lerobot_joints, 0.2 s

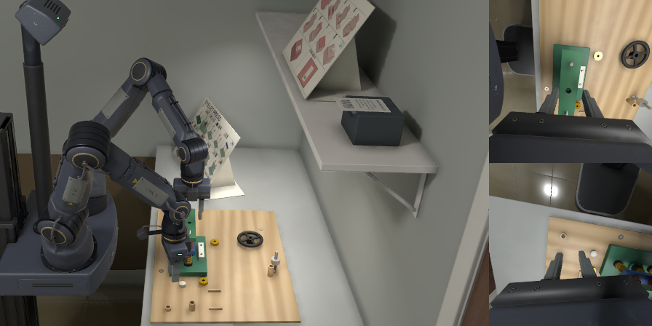R joints 17 18 16 123 -36 45 10, 362 -247 122, 0 0 -100, -25 97 0, 32. L joints -21 41 21 96 -33 63 -31, 412 -24 173, 0 0 -100, 100 1 0, 46. Torso joints 521. Base. Camera 354 -1588 1190, 12 88 -47, 99 -9 8
{"right_j1.pos": 16.7, "right_j2.pos": 17.6, "right_j3.pos": 15.6, "right_j4.pos": 122.9, "right_j5.pos": -36.1, "right_j6.pos": 45.2, "right_j7.pos": 10.4, "right_grip.pos": 29, "left_j1.pos": -20.9, "left_j2.pos": 40.8, "left_j3.pos": 21.1, "left_j4.pos": 96.5, "left_j5.pos": -33.4, "left_j6.pos": 62.5, "left_j7.pos": -30.5, "left_grip.pos": 42, "t1.pos": 521.2, "forward.pos": 0.0, "left.pos": 0.0, "turn_left.pos": 0.0}

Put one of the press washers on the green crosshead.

{"right_j1.pos": 9.9, "right_j2.pos": 20.4, "right_j3.pos": 15.9, "right_j4.pos": 125.9, "right_j5.pos": -38.8, "right_j6.pos": 43.2, "right_j7.pos": 21.2, "right_grip.pos": 29, "left_j1.pos": -18.5, "left_j2.pos": 40.6, "left_j3.pos": 20.6, "left_j4.pos": 92.0, "left_j5.pos": -32.6, "left_j6.pos": 65.8, "left_j7.pos": -33.8, "left_grip.pos": 42, "t1.pos": 521.1, "forward.pos": -0.1, "left.pos": -0.1, "turn_left.pos": 0.0}
